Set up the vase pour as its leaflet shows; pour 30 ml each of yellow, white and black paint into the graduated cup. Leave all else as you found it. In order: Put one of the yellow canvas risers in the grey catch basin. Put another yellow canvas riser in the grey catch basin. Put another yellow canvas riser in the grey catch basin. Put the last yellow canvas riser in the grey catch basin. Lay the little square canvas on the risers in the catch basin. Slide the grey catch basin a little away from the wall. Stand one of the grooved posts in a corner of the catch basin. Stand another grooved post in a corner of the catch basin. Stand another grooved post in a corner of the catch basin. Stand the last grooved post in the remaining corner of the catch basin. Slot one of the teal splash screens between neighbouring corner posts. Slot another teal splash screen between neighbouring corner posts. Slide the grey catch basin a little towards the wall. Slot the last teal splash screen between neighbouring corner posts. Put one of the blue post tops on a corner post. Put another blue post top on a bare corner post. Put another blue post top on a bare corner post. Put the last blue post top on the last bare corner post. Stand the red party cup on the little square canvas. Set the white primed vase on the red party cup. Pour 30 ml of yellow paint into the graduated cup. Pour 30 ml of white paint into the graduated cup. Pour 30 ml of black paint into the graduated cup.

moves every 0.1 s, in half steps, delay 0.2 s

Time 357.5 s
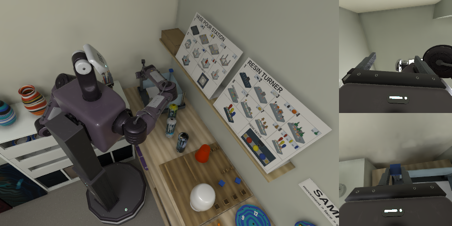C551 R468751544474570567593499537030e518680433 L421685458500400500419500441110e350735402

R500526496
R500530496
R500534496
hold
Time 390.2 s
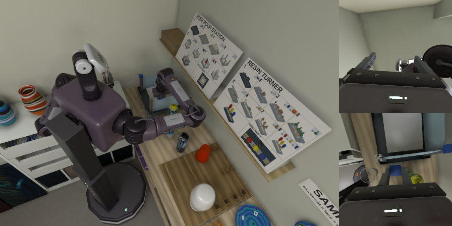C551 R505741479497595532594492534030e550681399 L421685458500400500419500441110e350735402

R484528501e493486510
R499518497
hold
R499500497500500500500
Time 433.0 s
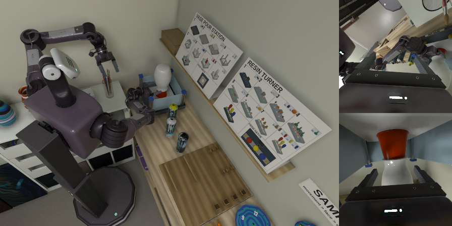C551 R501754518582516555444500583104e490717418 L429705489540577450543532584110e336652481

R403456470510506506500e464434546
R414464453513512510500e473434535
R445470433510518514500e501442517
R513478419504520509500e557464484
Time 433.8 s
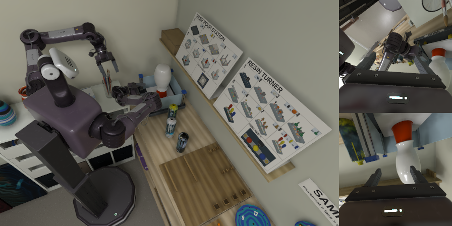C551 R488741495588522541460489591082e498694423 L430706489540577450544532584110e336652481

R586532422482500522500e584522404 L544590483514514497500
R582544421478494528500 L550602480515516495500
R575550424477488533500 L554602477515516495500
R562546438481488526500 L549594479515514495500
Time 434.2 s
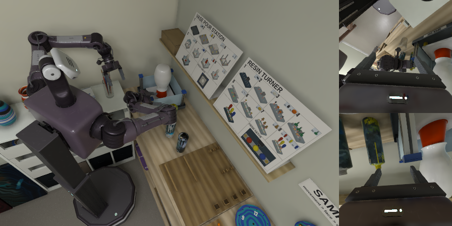C551 R509747478584540536463495593082e518695405 L438723486537581453552524582110e341656484

R550538454486492519500 L544584483514512497500
R535534470490494513500 L537578486514512497500
R524532484494496506500 L535576486511512497500
R513524498 L530564490509510496500
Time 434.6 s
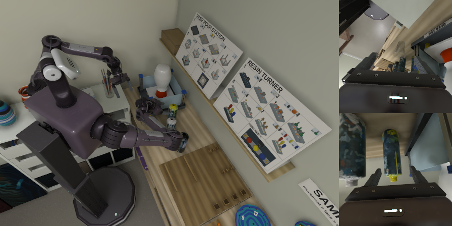C551 R522757466572560535456499590082e526712377 L450744482534584458561514578110e353663489

L523544493507506497500
L513526494506504499500
hold
hold
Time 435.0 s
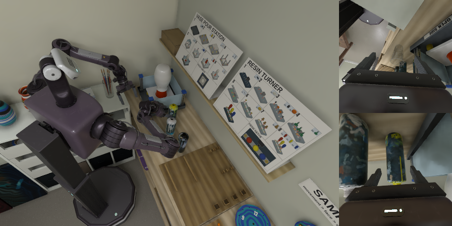C551 R525761466570562535455500589082e522720371 L456756480533586461567508574110e362668490

R497498498
hold
hold
hold
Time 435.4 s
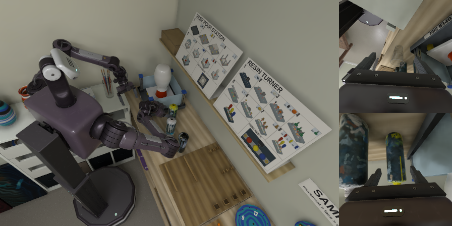C551 R525761465571561535455500589082e522719371 L456757480532586462567507574110e364668490

R494498499 L497498501
R493498500
hold
hold
hold
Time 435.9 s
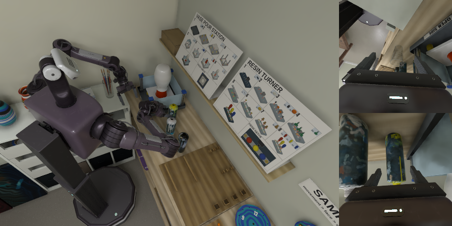C551 R525761466570562535455500589082e522719371 L456757480532586462567508574110e363668490

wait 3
R508508503
R521518508
R527524510
R528524512
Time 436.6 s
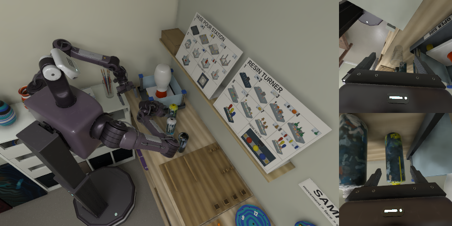C551 R525762466570561535455500589082e522721371 L456757480532586462567508574110e363668490

R528524512
R528524512
R522520509
R515514507
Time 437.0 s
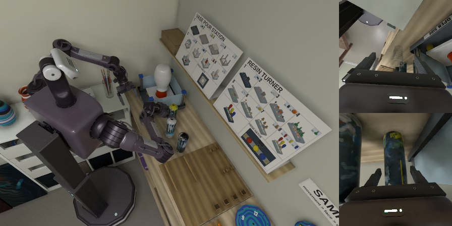C551 R532768469570562535455500589082e515730368 L456757480532586462567508574110e363668490

hold
R500500500
hold
R497498498500500500460
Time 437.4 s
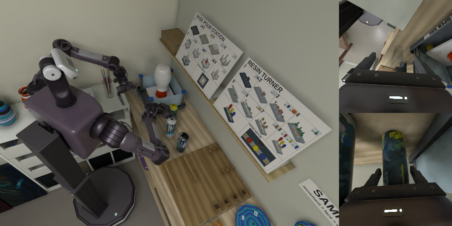C551 R536772471570562535455500589082e511734367 L456757480532586462567508574110e363668490

R497496498500500500460
R498496499500500500460
hold
R498498499500500500460
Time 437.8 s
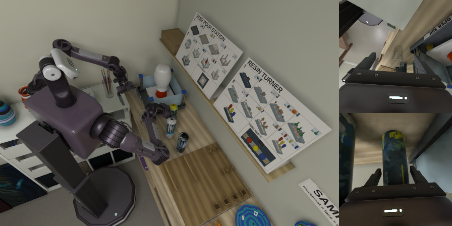C551 R536772471570562535455500589077e511734367 L456757480532586462567508574110e363668490

R497498498500500500490
R497498498500500500490
R498498499500500500490
hold
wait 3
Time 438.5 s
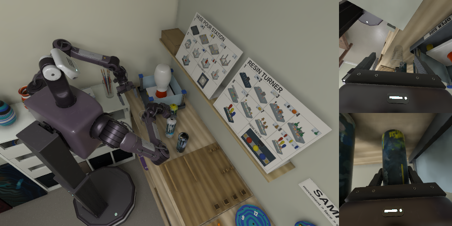C551 R536771471570562535455500589065e511734367 L456757480532586462567508574110e363668490

R497480498
R497462498500498500500
R491460499494488499500
R480468497486474496500
R473478497482460496500
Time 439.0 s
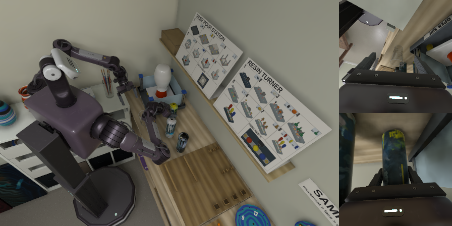C551 R536768471570562535455500589065e512733367 L456757480532586462567508574110e363668490

R469488500478454493500
R468494499476452490500
R468492499477450488500
R468494499479450485500
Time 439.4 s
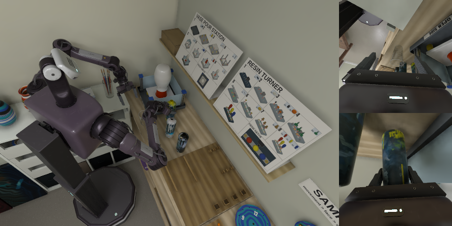C551 R531764471561566544432514572065e507738359 L456757480532586462567508574110e363668490

R468494499480450483500
R468492499481450481500
R467492496482452479500
R469492497484452481500
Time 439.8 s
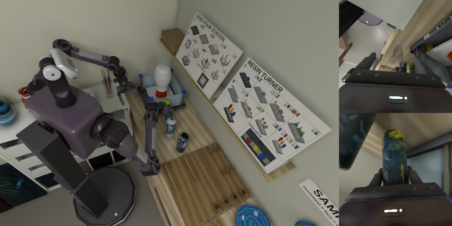C551 R524763471549568554413533538065e498743352 L456757480532586462567508574110e364668490

R469492497484452481500
R468494499485452479500
R468492499486452477500e496502507
R467492496487452475500e503498507
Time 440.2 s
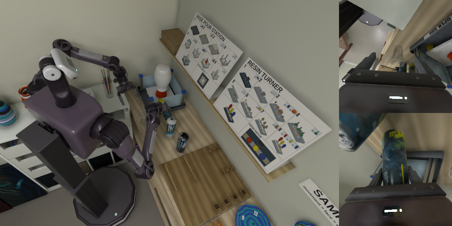C551 R518761471538569562413549500065e491746350 L456757480532586462567508574110e364668490

R467492496488450474500
R469492497493450474500
R469492497495450474500
R469492497498452473500
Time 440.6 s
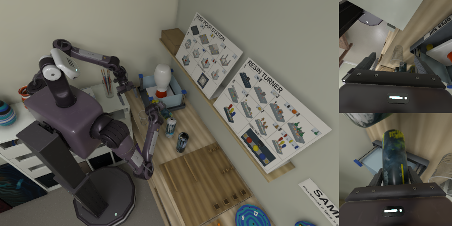C551 R511760471526569567430562464065e491746350 L456757480532586462567508574110e364668490

R472494496502456471500
R478500498503466469500
R485504498506476468500
R493508500508488468500
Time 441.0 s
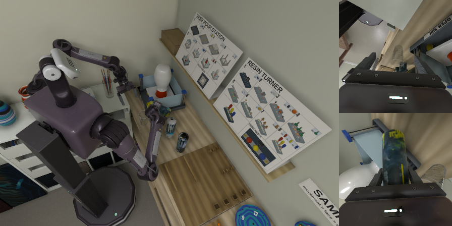C551 R505759471514566574462572442065e498742345 L456757480532586462567508574110e364668490

R498510499509498470500
R499508497508500476500
R499504497507500481500
R499502497505500484500
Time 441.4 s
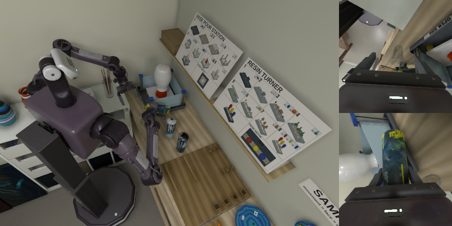C551 R503761471521558578487581443065e502737339 L456757480532586462567508574110e364668490

R499502497504502486500
R498500499504502490500
R498500499503500495500
hold
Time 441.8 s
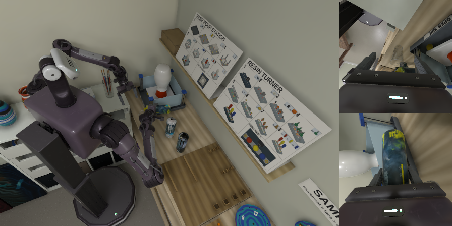C551 R503763471528552581497584446065e504735337 L456757480532586462567508574110e364668490

R499498497501500498500
hold
hold
hold
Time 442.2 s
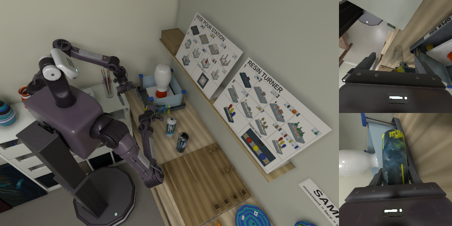C551 R503763471529551581499585447065e504735337 L456757480532586462567508574110e364668490

hold
hold
hold
hold
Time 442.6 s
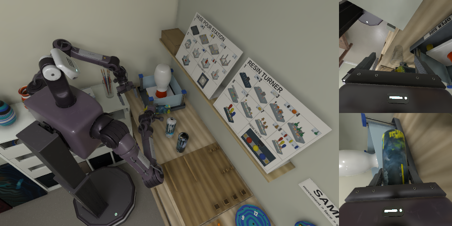C551 R503763471529551581499585447065e504735337 L456757480532586462567508574110e364668490

hold
R498490499504500490500
R498482499506500483500
R498480499505500480500
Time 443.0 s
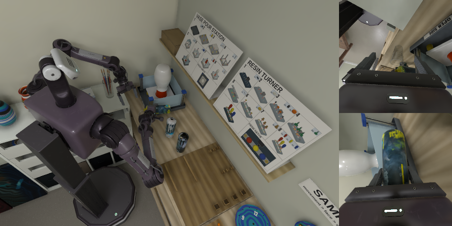C551 R503763471529551581499585447065e504735337 L456757480532586462567508574110e364668490

R499482497505500480500
R499488497
R498494499502500497500
hold
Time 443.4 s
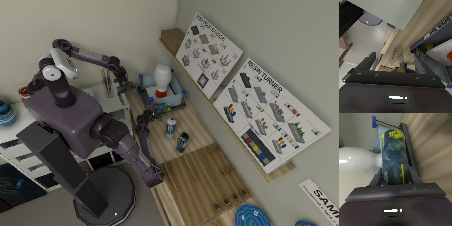C551 R503760471535543583511586451065e504735338 L456757480532586462567508574110e364668490

R497500498
R497504498499500506500
R497510498496500514500
R498512499494500517500
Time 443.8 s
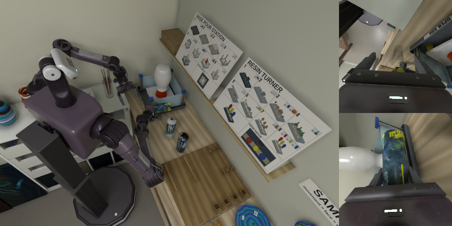C551 R504759471536542583512586451065e504735338 L456757480532586462567508574110e364668490

R497512498495500516500
R498506496
R499500497499500502500
R498496499
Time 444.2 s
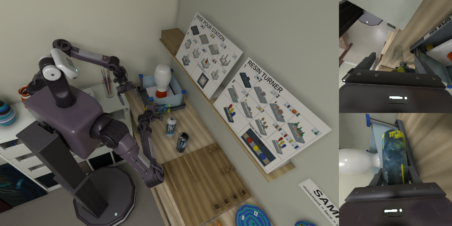C551 R503762471531549582502585448065e504735337 L456757480532586462567508574110e364668490

hold
hold
hold
hold
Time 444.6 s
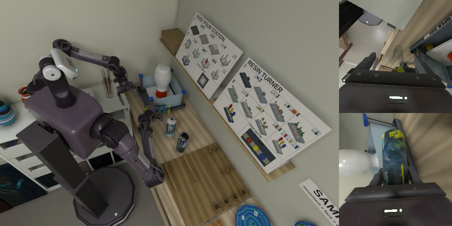C551 R503763471530550581501585447065e504735337 L456757480532586462567508574110e364668490

hold
R498492499503500495500
R498486499505500489500
R498482499507500481500
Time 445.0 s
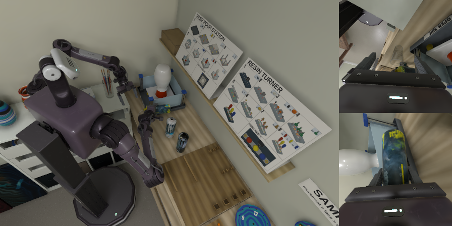C551 R503762471530550581501585447065e504735337 L456757480532586462567508574110e364668490

R499478497508500476500
R498480496507500478500
R497484498505500484500
hold
